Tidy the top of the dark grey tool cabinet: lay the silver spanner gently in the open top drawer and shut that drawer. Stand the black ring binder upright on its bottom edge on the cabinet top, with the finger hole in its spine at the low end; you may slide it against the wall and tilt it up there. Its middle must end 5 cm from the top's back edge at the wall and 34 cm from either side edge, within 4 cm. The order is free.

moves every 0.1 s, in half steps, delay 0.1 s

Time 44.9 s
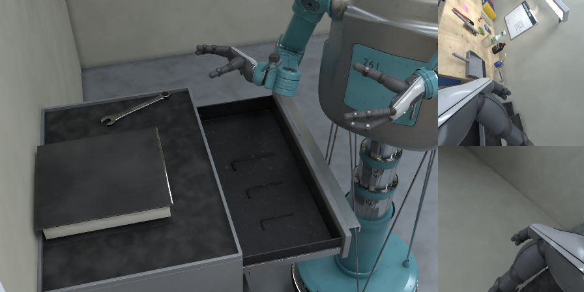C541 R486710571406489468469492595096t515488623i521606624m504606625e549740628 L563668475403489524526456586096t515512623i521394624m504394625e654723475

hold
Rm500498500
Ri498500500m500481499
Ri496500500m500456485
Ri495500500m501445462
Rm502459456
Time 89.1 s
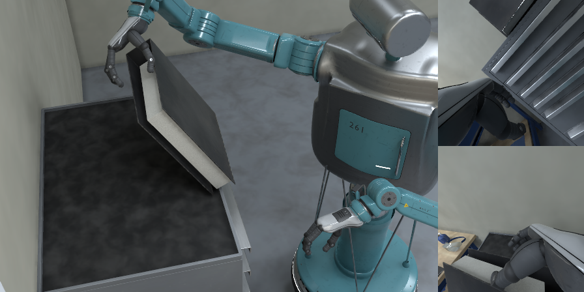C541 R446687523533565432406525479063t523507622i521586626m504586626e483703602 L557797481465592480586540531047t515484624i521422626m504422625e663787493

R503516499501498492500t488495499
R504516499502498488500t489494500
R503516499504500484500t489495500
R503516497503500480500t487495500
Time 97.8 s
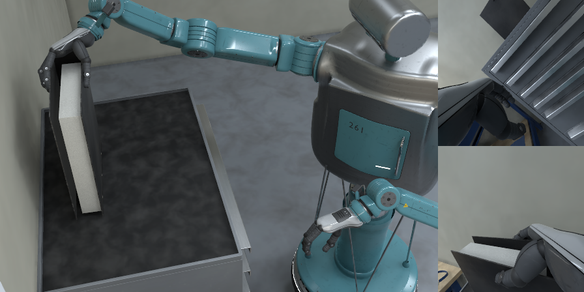C541 R409686513513560421403492477066t514511625i520593626m503592625e482700583 L557797480465592480586540531047t515484624i521422626m504422625e663787493

R497508501
R499504502
R499500502
hold
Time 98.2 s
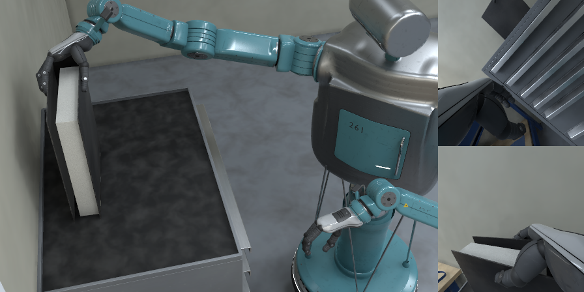C541 R408688513513560421403491477066t515511625i520593626m503592625e481701583 L557797480465592480586540531047t515484624i521422626m504422625e663787493

hold
hold
R503504499t502518498i500491501m500495500
Rt499500500i499500500m500499500
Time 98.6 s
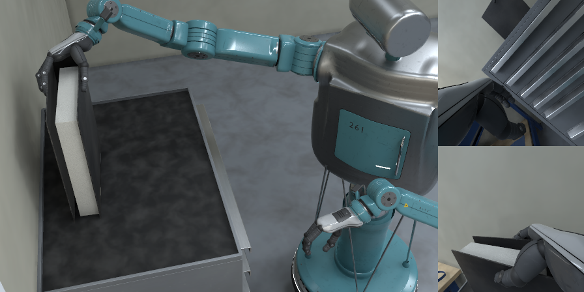C541 R408688513513560421403491477066t515511625i520593626m503592625e482701582 L557797480465592480586540531047t515484624i521422626m504422625e663787493

Rt500499500i500501500m500501500
Rt500499500i500501500m500502500
Rt500499500i500502500m500502500
R500502500t500498500i500502501m500503500
Rt500490499i500505500m500509500
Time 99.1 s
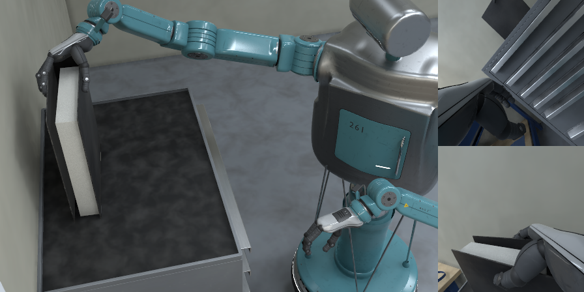C541 R408689513513560421403491478072t515508625i520597625m503594625e481701583 L557797481465592480586540531047t515484624i521422626m504422625e663787493

Rt500483499i500506499m501514499
Rt500487500i500507498m501510500
Ri500506498m500504500
R501492498494500498500m500498500
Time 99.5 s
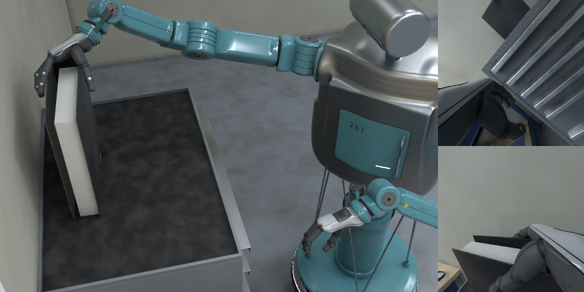C541 R408689513513560421403491478096t515492624i521607624m504607625e481701583 L557797481465592480586540531047t515484624i521422626m504422625e663787493

R501480498486500497500t500501500i501501499
R501464496476500496500i501499500
R502454494469500493500i500498501m500498500
R506450494469500493500m500497500
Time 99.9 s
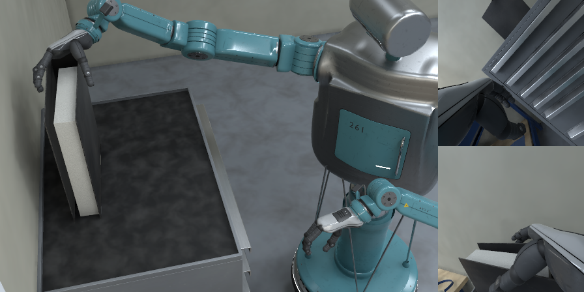C541 R408681512515546412403491479096t515493624i522608623m504605625e481702583 L557797481465592480586540531047t515484624i521422626m504422625e663787493

R516452497473500492500i500498501m500496500
R538462505489500496500i500497501e499512538
R571478515510498502500i500496501e500514564
R596492522525498503500i500496501
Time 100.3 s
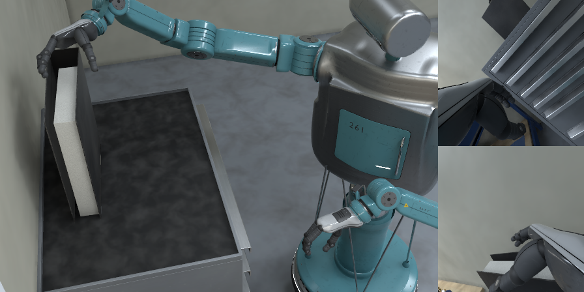C541 R415673512516537408402492480095t515493624i521605624m504601625e481703587 L557797480465592480586540531047t515484624i521422626m504422625e663787493

R604496525529498502500i500496501
R600500523531496503500
R592506521533494503500
R577522517533496503500
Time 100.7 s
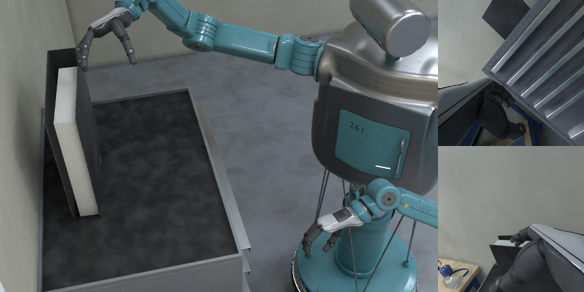C541 R436674517516556418403494477092t515493624i521601625m504601625e482705599 L557797480465592480586540531047t515484624i521422626m504422625e663787493

R555546513535496504500
R533568508537496505500
R516584504537494503500
R508594501537494503500
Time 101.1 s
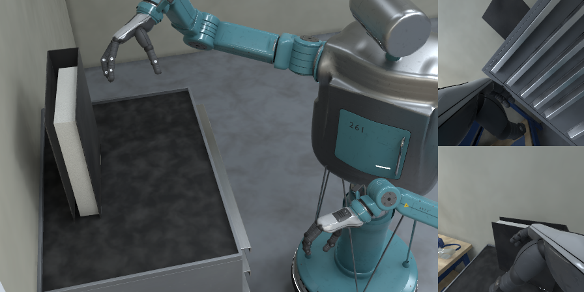C541 R447686520516575435404497474092t515493624i521600625m504601625e482705602 L557797481465592480586540531047t515484624i521422626m504422625e663787493

R504596499537496503500
R504596499537496505500
R504598499537496505500e497510501
R504598499537496505500e497506497
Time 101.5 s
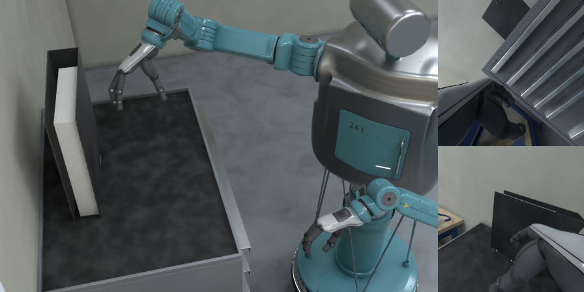C541 R448707521515590459404502471092t515493624i521600625m504601625e482709603 L557797480465592480586540531047t515484624i521422626m504422625e663787493

R507596498537496505500
R507598498537498505500
R505600498537498505500
R504590499533496503500
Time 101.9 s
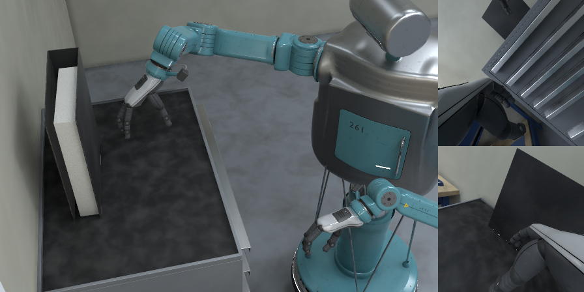C541 R449729522512598485405507470092t515493624i521600625m504601625e481711602 L557797480465592480586540531047t515484624i521422626m504422625e663787493

R504574499526498503500
R504548499518498502500
R503520499
hold
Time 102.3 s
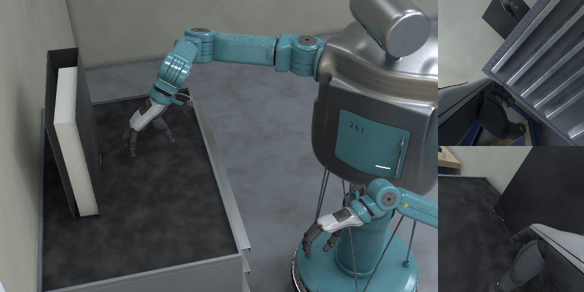C541 R450743522510599503405510469092t515493624i521600625m504601625e481714598 L557797480465592480586540531047t515484624i521422626m504422625e663787493

hold
hold
R500500500
R498500499
R496502501
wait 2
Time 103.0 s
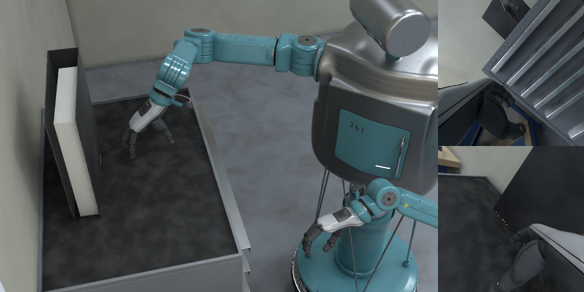C541 R449743522510599503405511469092t515493624i521600625m504601625e481714598 L557797480465592480586540531047t515484624i521422626m504422625e663787493

hold
Rt505503501i500503499
Rt531521501i501512496m500509500
Rt555550489i503530485m500524497
Rt552575469i505536476m500539487
Rt518584454m500535483
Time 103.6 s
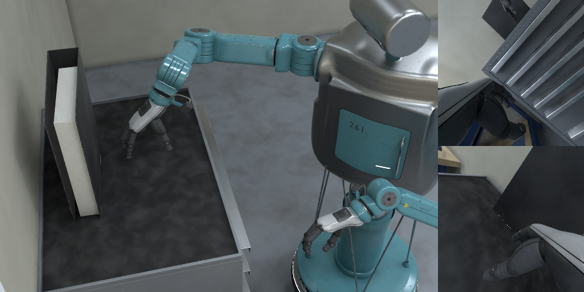C541 R449743522510599503405510469085t547512625i522615620m504612625e481714598 L557797481465592480586540531047t515484624i521422626m504422625e663787493

Rt486565460i503514487m500523486
Rm500511491
Rt487513492m501507493
Rt494505498i500503496m501505495
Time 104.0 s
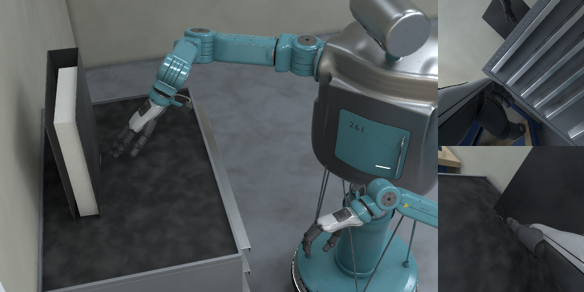C541 R449743522510599503405510469029t560601576i527641600m504649607e481714598 L557797481465592480586540531047t515484624i521422626m504422625e663787493

R499508497i500504495
R495522496t497501500i500503497
R491540495t498501499i500503496
R488554493502502501500i500502497
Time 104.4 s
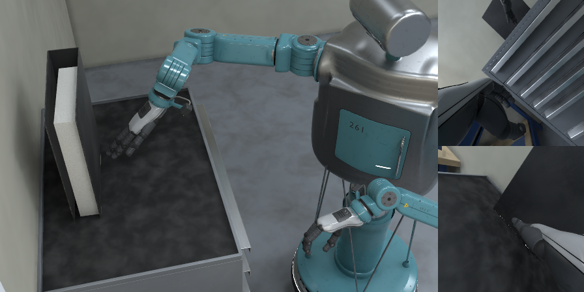C541 R449745522510599503405510469030t556603575i527643597m505653602e481715598 L557797481465592480586540531047t515484624i521422626m504422625e663787493

R484556490i500500499
R485552488i500499501
R482540491e499504496
R479522494
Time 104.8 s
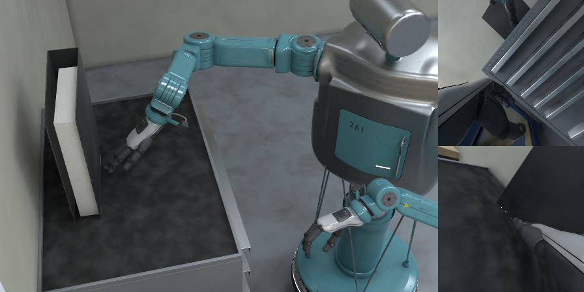C541 R446757520510599504405511470029t555604574i527644596m505653602e480718597 L557797480465592480586540531047t515484624i521422626m504422625e663787493

R479508494
R476502496
R470500494500500500500m499501498
R469500493
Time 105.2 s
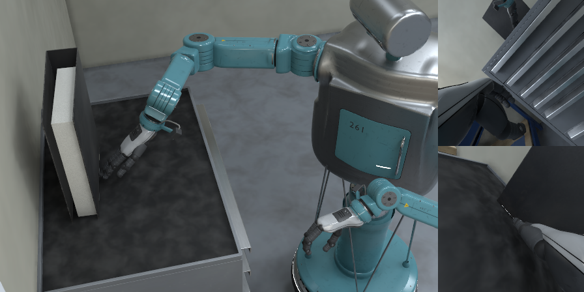C541 R440760519510599504405511470028t555604574i527644597m505652604e480718594 L557797481465591480586540531047t515484624i521422626m504422625e663787493

R467500492m499502497
R465500492
R465500492
R467500492
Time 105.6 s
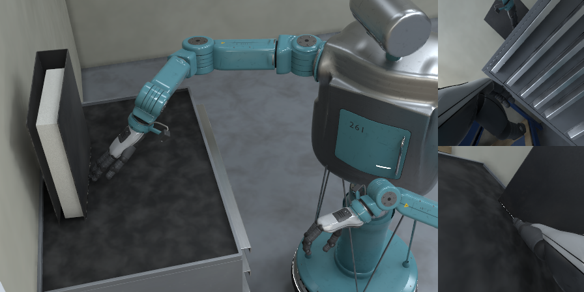C541 R434760517510599504405511470028t555604574i527644597m504652603e480718591 L557797481465592480586540531047t515484624i521422626m504422625e663787493

R468498495
R470500494
R474500495
R482500496m500503497
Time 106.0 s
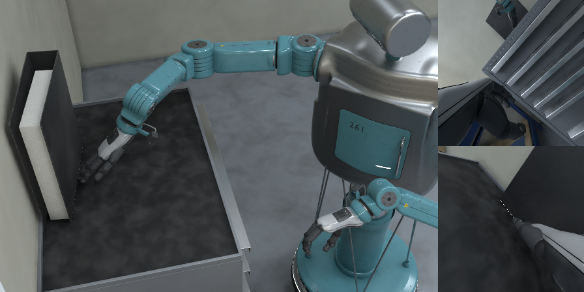C541 R427760516511599504405511470028t555604574i527644597m504652603e480718586 L557797481465592480586540531047t515484624i521422626m504422625e663787493

R496498499m500504496
R516496504m500503497
R535494508m500503497
R550490514499500502500m501500500
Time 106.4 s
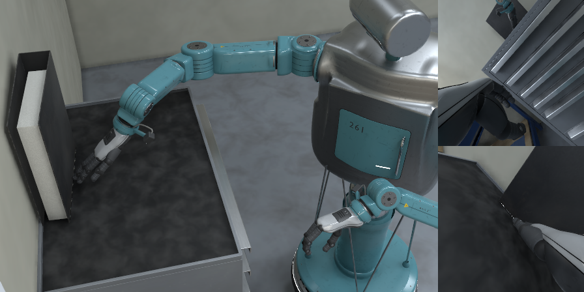C541 R428759516510599503405511470030t555604574i527644597m504655600e480718587 L557797480465592480586540531047t515484624i521422626m504422625e663787493

R558482521498498506500m501498502
R564474529497496509500m500498502
R567464537495494513500m500499501
R570458542495494515500
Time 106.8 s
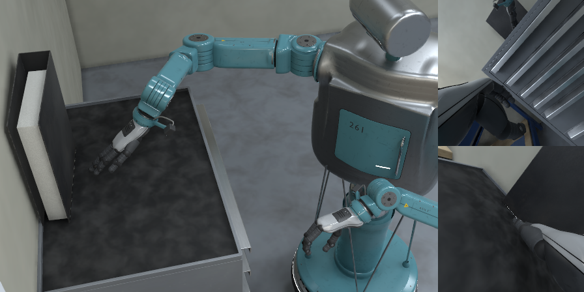C541 R440754521503600501405504468029t555604574i527644597m504653602e481717600 L557797480465592480586540531047t515484624i521422626m504422625e663787493

R570454547494494517500
R570454547493494519500
R565458543494494517500
R555466535495494513500
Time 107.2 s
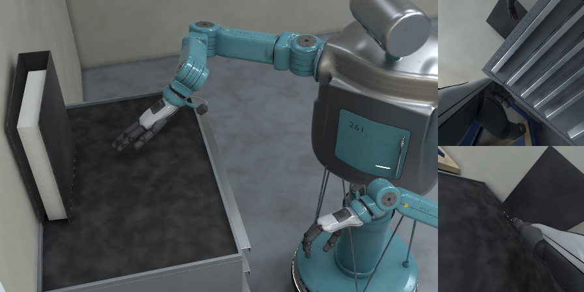C541 R453746529491599496407490464029t555604574i527644597m504653602e484716612 L557797480465592480586540531047t515484624i521422626m504422625e663787493

R536478524497496508500
hold
hold
R501500498
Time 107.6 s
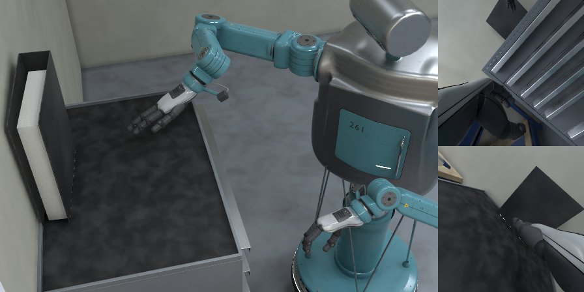C541 R461741534484598493409482462029t555604574i527644597m504653602e487715619 L557797481465592480586540531047t515484624i521422626m504422625e663787493

hold
hold
hold
hold
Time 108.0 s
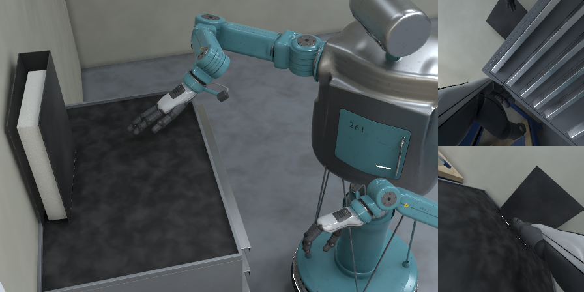C541 R461741534484599494409483462029t555604574i527644597m504653602e487715618 L557797481465592480586540531047t515484624i521422626m504422625e663787493

hold
hold
hold
hold
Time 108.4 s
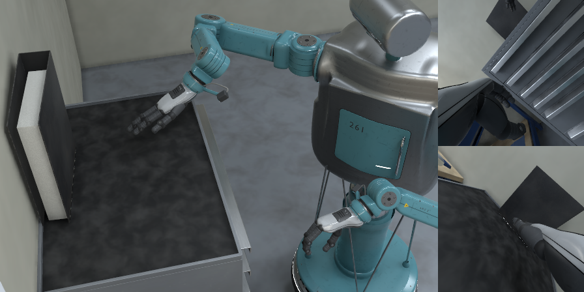C541 R461741534484599494409483462029t555604574i527644597m504653602e487715618 L557797481465592480586540531047t515484624i521422626m504422625e663787493

hold
